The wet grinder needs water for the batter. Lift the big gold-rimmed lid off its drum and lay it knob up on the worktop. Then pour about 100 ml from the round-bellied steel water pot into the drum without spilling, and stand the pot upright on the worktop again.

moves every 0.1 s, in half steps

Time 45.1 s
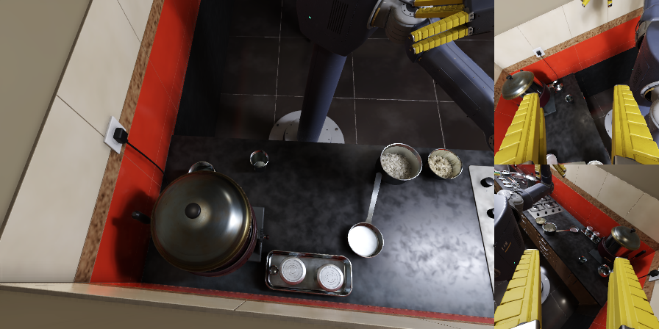C568 R484625459546549426421483440110e455624584 L587631385414547523535519592110e662678335

L500500500500500500464
L493502493500498500500
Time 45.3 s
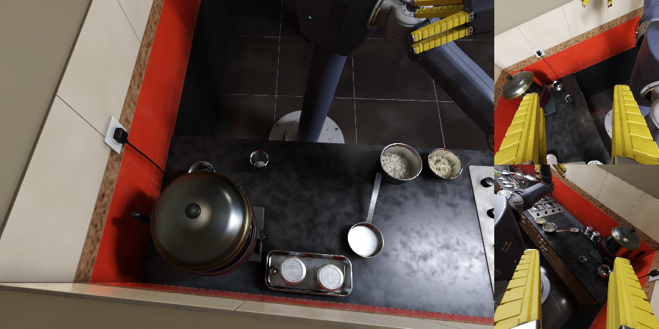C568 R484625459546549426421483440110e455624584 L587631385414546523534519592110e662678335

L479504485502496498500
L460508470501492496500
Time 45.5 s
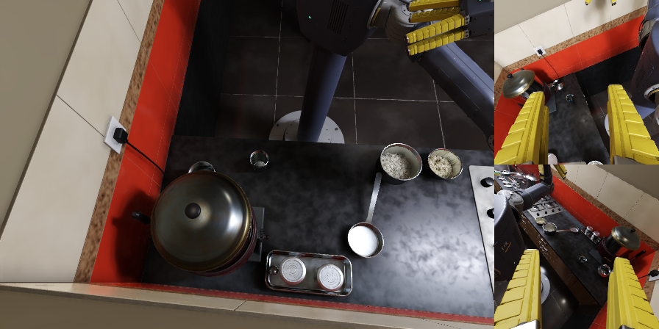C568 R484625459546549426421483440110e455624584 L584632383415547521533517593091e662678335

L439512456503488495500
L425518442503484493500e474498488
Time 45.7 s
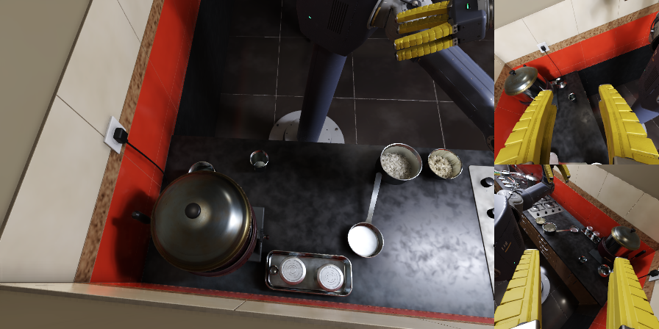C568 R484625459546549426421483440110e455624584 L577634377415549518529516595075e661678334

L416518436503482493500e462496482
L411518434505482493500e456494481
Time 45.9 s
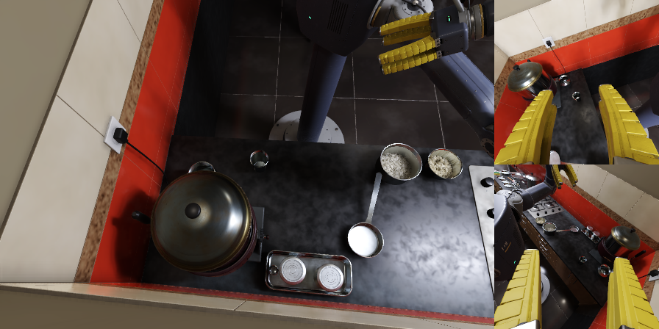C568 R484625459546549426421483440110e455624584 L568636370415551513523514596075e656677332

L411518432505480493500e452494482
L411520432503480493500e446492481
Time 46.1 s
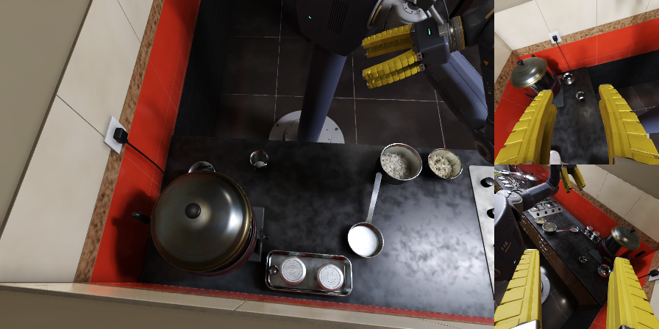C568 R484625459546550426421483440110e455624584 L558638363416554508517511598075e651676330

L411518434503480493500e444492481
L411518434505480493500e442492484
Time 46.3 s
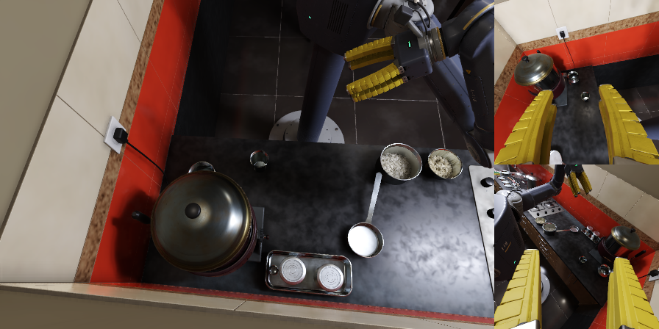C568 R484625459546550426421483440110e455624584 L549640356417556504511509599075e645675328

L411518432505480493500e438492484
L411518431503480493500e437492487
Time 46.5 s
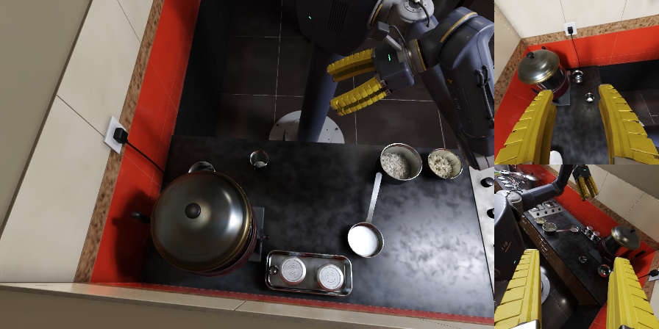C568 R484625459546550426421483440110e455624584 L539642349419559499504507600075e638674327

L411520432503480493500e435490489
L411520432503480493500e433490489
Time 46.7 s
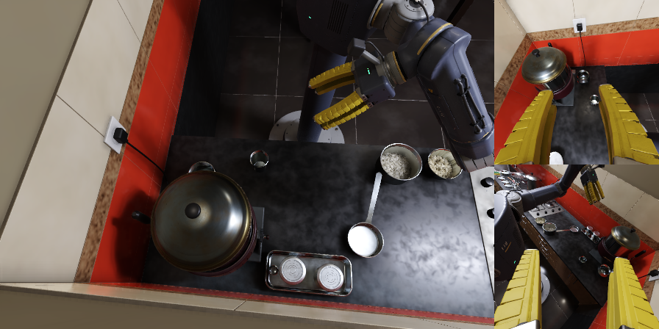C568 R484625459546550426421483440110e455624584 L529644342421561495497505600075e631673325

L411518432503480493500
L411518432503478493500
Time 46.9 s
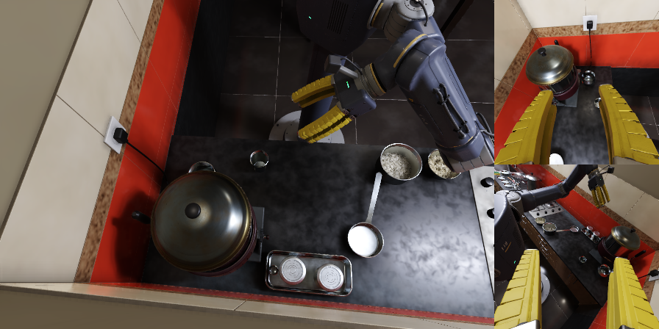C568 R484625459546550426421483440110e455624584 L520646334424564490491504599075e624672324

L411518434503478493500
L411518434503480493500
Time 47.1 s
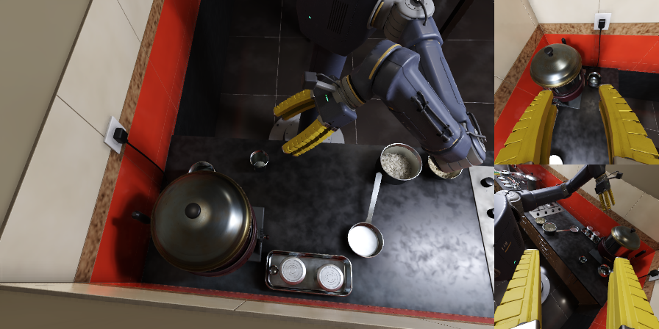C568 R484625459546550426421483440110e455624584 L510648327426566486483503599075e616670324

L411520432505480493500
L411518432503480493500
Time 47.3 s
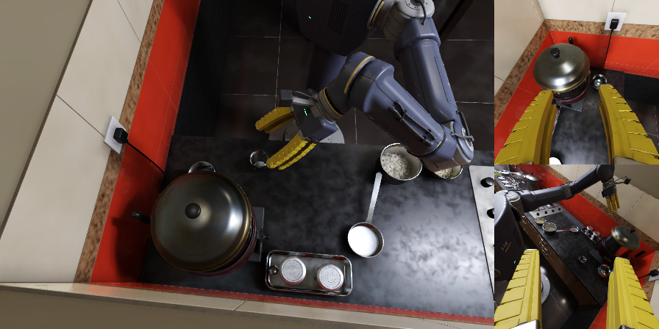C568 R484625459546550426421483440110e455624584 L501650320430569482476501597075e608668324

L411518434503480493500e414486509
L411518434503480493500
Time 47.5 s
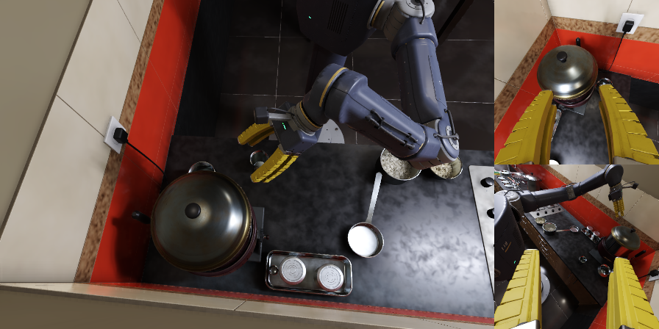C568 R484625459546550426421483440110e455624584 L491652313433571479470500595075e599666325

L411520432503480493500
L413518434503482493500
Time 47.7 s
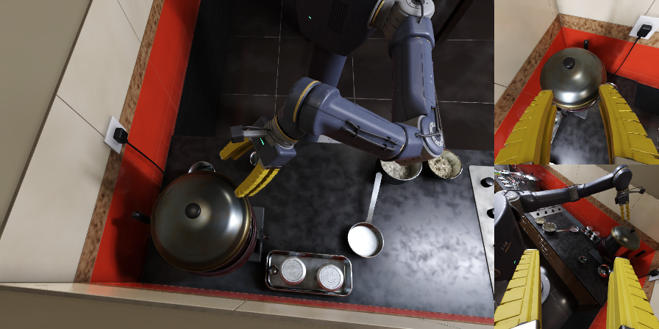C568 R484625459546550426421483440110e455624584 L482654305437573475464500593075e590664327

L416516438503482493500
L428514448501484496500
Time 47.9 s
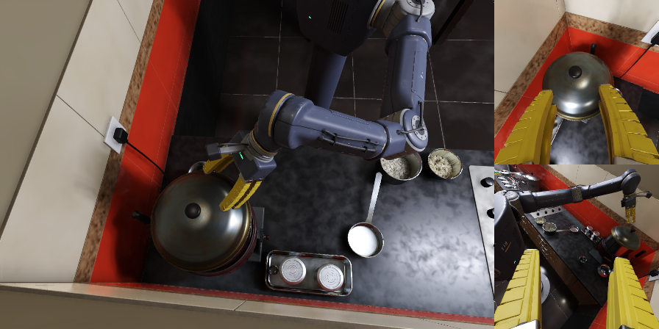C568 R484625459546550426421483440110e455624584 L473656299441576473458499591075e580660330

L447510463499488496500e443474524
L467506473500492498500e466478516
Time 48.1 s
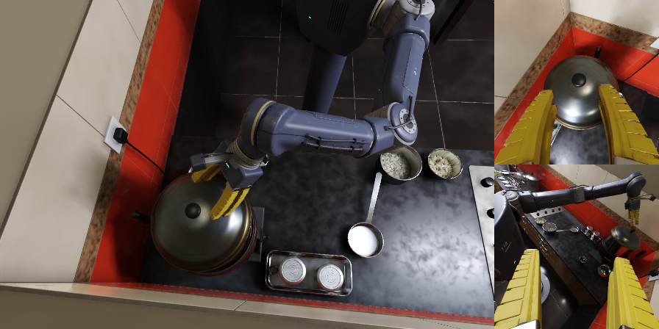C568 R484625459546549426421483440110e455624584 L468657295443577471455500589075e574658333

L479502485500494500500
L489502494
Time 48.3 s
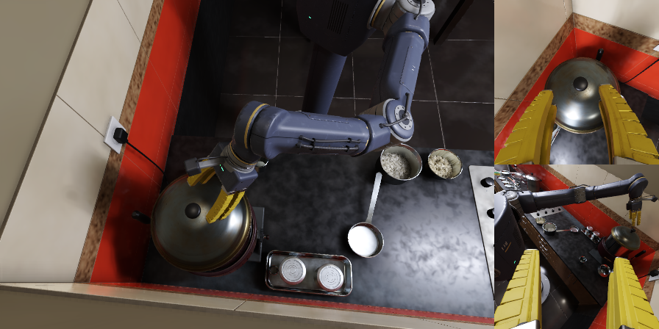C568 R484625459546549426421483440110e455624584 L466658294443577470453500588075e571656334

hold
hold
hold
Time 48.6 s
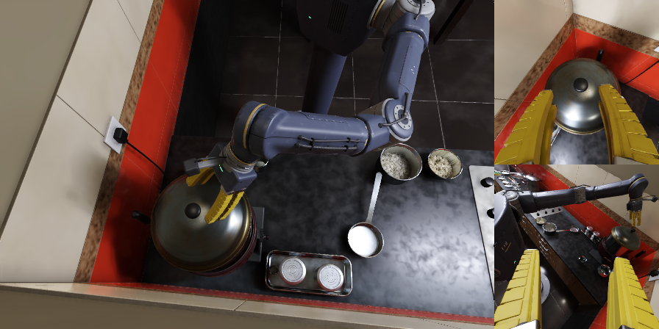C568 R484625459546549426421483440110e455624584 L466657294443577470453500588075e571656334

L498504498
L489514498
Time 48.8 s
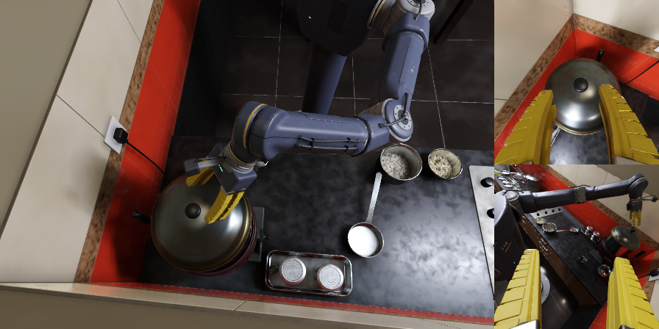C568 R484625459546549426421483440110e455624584 L466658294443577470453500588075e570656334

L479528498
L471542497
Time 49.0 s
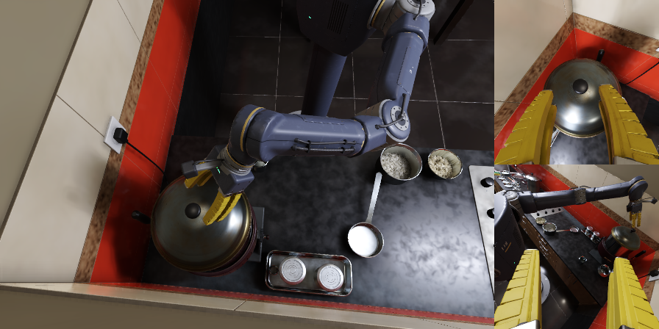C568 R484625459546549426421483440110e455624584 L464661293443577470453500588075e569657335

L466550494
L466548492
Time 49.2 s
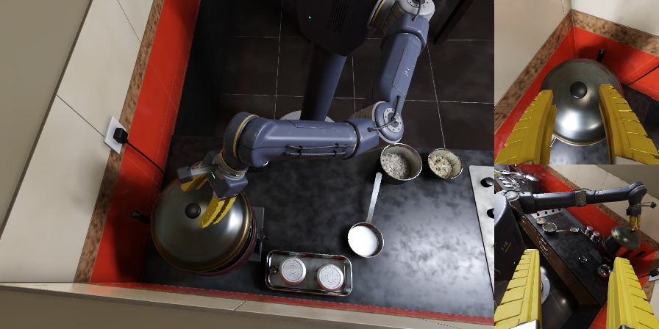C568 R484625459546549426421483440110e455624584 L460666293443577470453500588075e566660336

L470542491
L476530492
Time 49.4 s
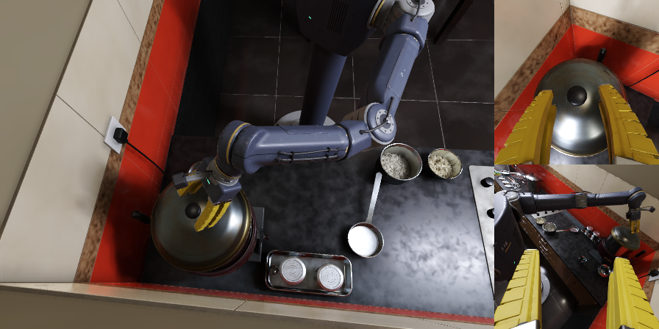C568 R484625459546549426421483440110e455624584 L457671292443577470453500588075e563662337

L484524493
L491514495
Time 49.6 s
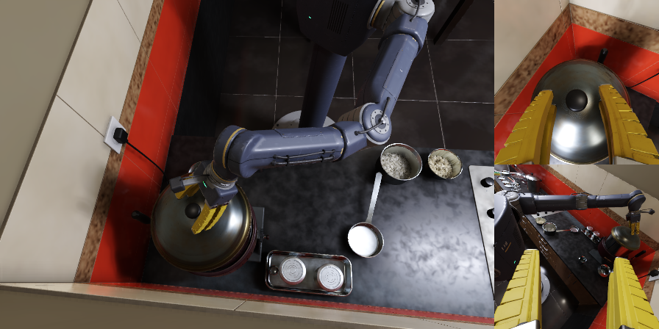C568 R484625459546549426421483440110e455624584 L455673291443577470453500588075e562664338

L496504499
hold
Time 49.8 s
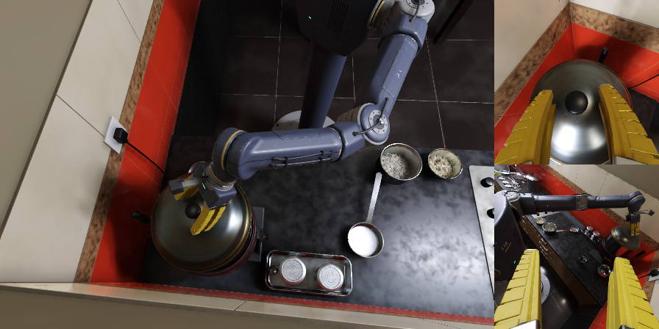C568 R484625459546549426421483440110e455624584 L454674291443577470453500588075e561664338

hold
L500500500500500500460
L500500500500500500460
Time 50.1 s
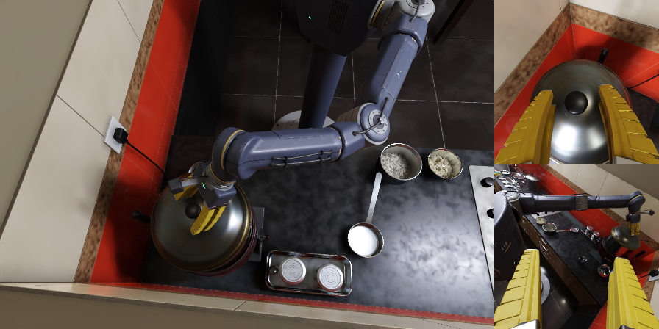C568 R484625459546549426421483440110e455624584 L454674291443577470453500588075e561664338

L500500500500500500460
L500500500500500500460
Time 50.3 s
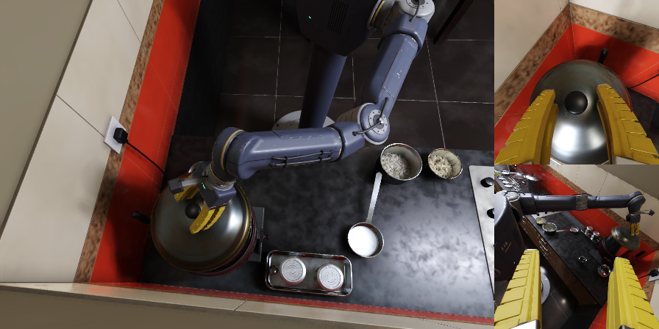C568 R484625459546549426421483440110e455624584 L454674291443577470453500588063e561664338

L500500500500500500460
L500500500500500500460
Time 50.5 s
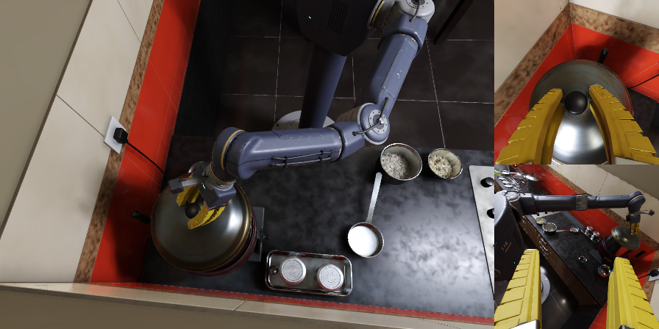C568 R484625459546549426421483440110e455624584 L454674291443577470453500588036e561664338

L500500500500500500464
hold
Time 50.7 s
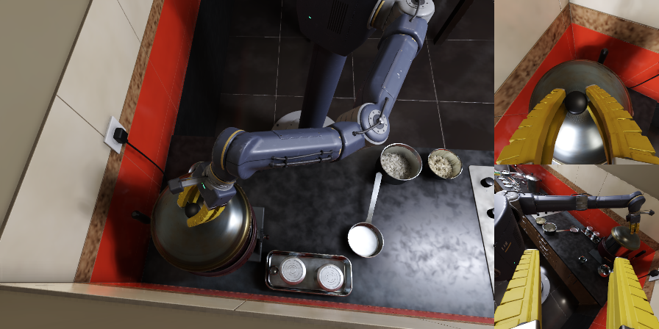C568 R484625459546549426421483440110e455624584 L454674291443577470453500588028e561664338

hold
hold
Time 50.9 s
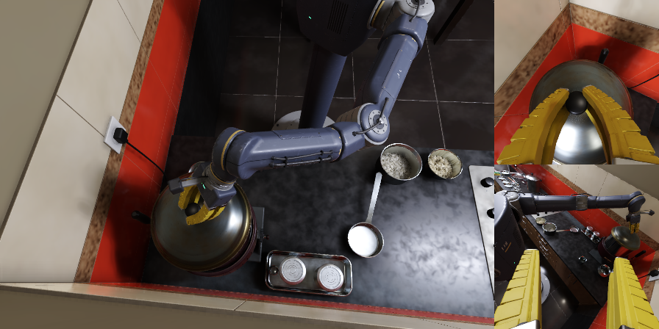C568 R484625459546549426421483440110e455624584 L454674291443577470453500588020e561664338

L502496500
L504478501
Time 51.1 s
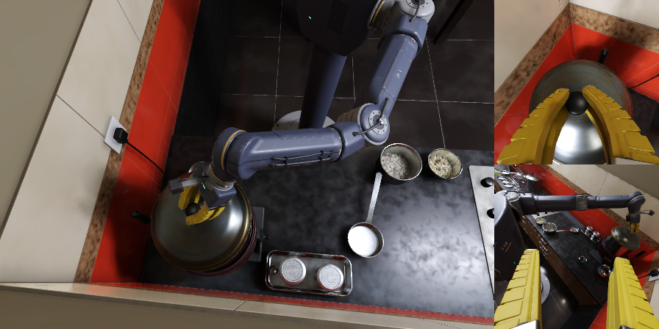C568 R484625459546549426421483440110e455624584 L454674291443576470453500588019e561664338

L507456505
L509442506
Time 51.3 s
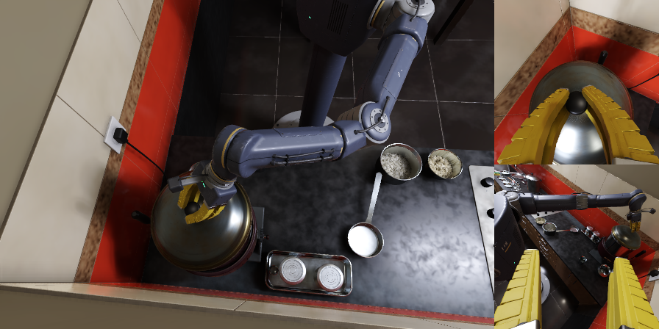C568 R484625459546549426421483440110e455624584 L455670291443576470453500588019e561661338

L509442506
L507462503
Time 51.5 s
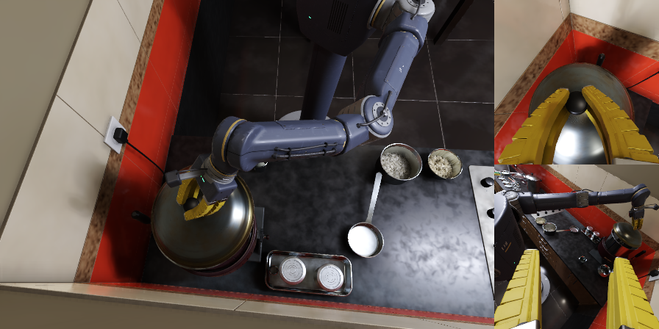C568 R484625459546549426421483440110e455624584 L456664292443577470453500588019e561657339

hold
hold
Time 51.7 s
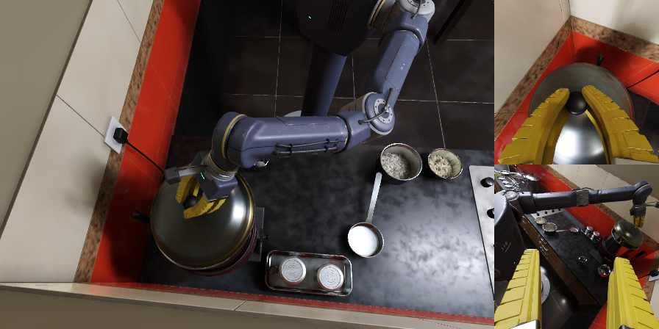C568 R484625459546549426421483440110e455624584 L456662292443577470453500588019e561656339

hold
L519498507
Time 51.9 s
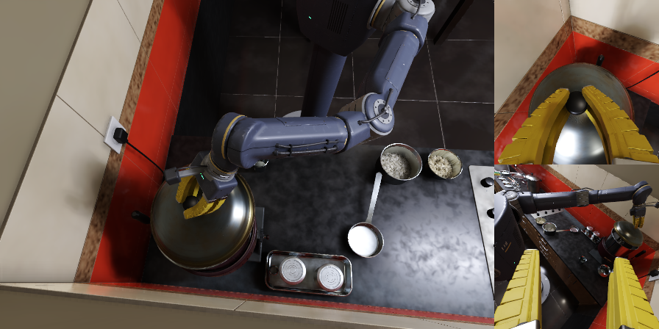C568 R484625459546549426421483440110e455624584 L456662292443577470453500588019e561656339

L542498517500502500500
L570498526e574530460
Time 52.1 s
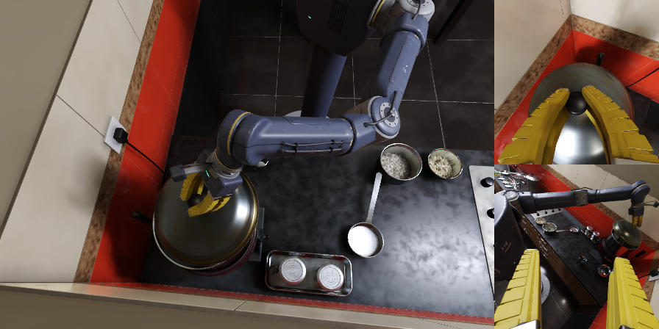C568 R484625459546549426421483440110e455624584 L460662293443576470453500588019e566657336

L587498535500504502500e592534457
L596498540
